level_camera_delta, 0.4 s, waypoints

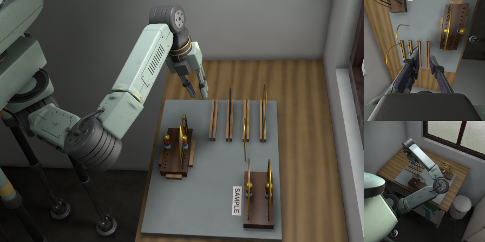R -44 892 927, 23 97 -4, -97 23 12, 24. Base. Camera 1126, -7 74 67, 100 10 0

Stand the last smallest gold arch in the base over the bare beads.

R596525555500499499500
